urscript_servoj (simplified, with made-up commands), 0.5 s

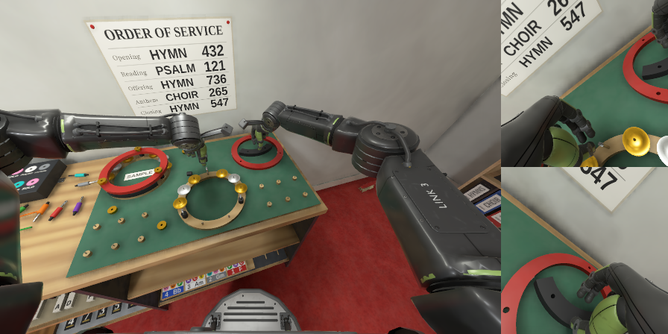R joints 91 11 -103 54 78 -47 35, 682 -30 60, 1 1 -100, 95 30 1, 28, tips 15 26 124, 23 68 125, 6 68 125, -10 40 66, -21 39 60. L joints 106 38 -112 107 60 -74 93, 538 172 98, 0 0 -100, -95 -30 0, 3, tips 15 -38 124, 24 -55 125, 6 -56 125, -10 -40 66, -21 -39 59. Torso joints 346. Base. Head 0 46. Camera 105 1 516, 70 0 -72, 0 -100 0
right: servoj([1.5812, 0.1849, -1.7928, 0.9369, 1.3572, -0.8178, 0.6051])
right: rq_move(182)
right: set_thumb([0.015, 0.026, 0.124])
right: set_index([0.023, 0.068, 0.125])
right: set_middle([0.006, 0.068, 0.125])
right: set_ring([-0.010, 0.040, 0.066])
right: set_little([-0.021, 0.039, 0.060])
left: servoj([1.8484, 0.6683, -1.9593, 1.8607, 1.0497, -1.2830, 1.6280])
left: rq_move(247)
left: set_thumb([0.015, -0.038, 0.124])
left: set_index([0.024, -0.055, 0.125])
left: set_middle([0.006, -0.056, 0.125])
left: set_ring([-0.010, -0.040, 0.066])
left: set_little([-0.021, -0.039, 0.059])
set_torso([0.346])
set_base([0.000, 0.000, 0.0000])
set_head([0.0014, 0.7987])

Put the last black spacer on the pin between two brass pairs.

right: servoj([1.5818, 0.1851, -1.7930, 0.9377, 1.3569, -0.8181, 0.6060])
right: rq_move(183)
right: set_thumb([0.015, 0.025, 0.124])
right: set_little([-0.022, 0.039, 0.060])
left: servoj([1.8473, 0.8080, -1.9668, 1.8809, 1.0502, -1.0992, 1.3329])
left: rq_move(182)
left: set_thumb([0.015, -0.026, 0.125])
left: set_index([0.023, -0.068, 0.126])
left: set_middle([0.006, -0.068, 0.126])
left: set_little([-0.021, -0.039, 0.060])
